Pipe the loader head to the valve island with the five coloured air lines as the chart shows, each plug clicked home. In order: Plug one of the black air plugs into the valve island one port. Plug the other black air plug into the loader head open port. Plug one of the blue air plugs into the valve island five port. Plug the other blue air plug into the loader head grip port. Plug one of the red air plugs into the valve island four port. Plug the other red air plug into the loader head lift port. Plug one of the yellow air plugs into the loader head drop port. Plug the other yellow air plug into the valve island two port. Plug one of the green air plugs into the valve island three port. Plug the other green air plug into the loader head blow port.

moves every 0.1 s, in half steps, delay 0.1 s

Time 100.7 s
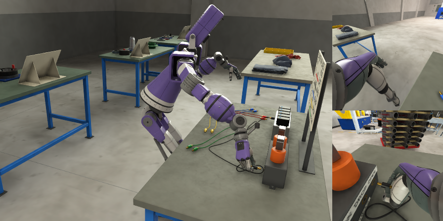C520 R605674536547587489459511409003t518534606i518558607m506545563r489544555e537594601 L638638819531587461422500438096t515512623i521394624m504394625r487393622e547647828

Rt501506497i502492496
hold
hold
Rt500507497
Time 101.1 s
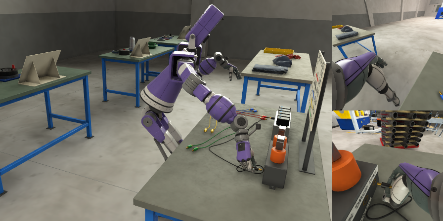C520 R605674536547587489459511409003t519534606i519559608m506545563r489544555e538594601 L638638819531587461422500438096t515512623i521394624m504394625r487393622e547647828

hold
hold
R500498497
R501498494
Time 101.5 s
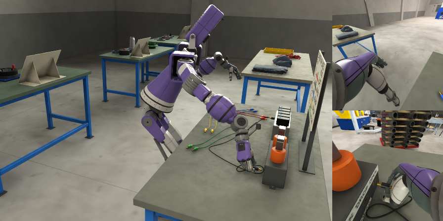C520 R605674536547587489459511409003t518533606i519559608m506545563r489544555e538594601 L638638819531587461422500438096t515512623i521394624m504394625r487393622e547647828

R506498495
R507500496
R507500496
R507500496
